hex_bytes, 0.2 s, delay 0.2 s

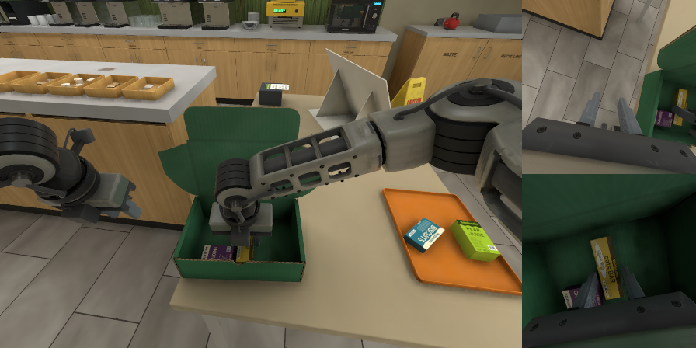R -34 430 285, 1 98 19, 100 0 -3, 42. L -267 336 286, 2 93 38, 100 0 -3, 32. Base. Head 0 40. Camera 1240, 0 64 77, 100 0 0

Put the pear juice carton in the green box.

800A456E97FE82481E777800800800800800800B53800800800800800
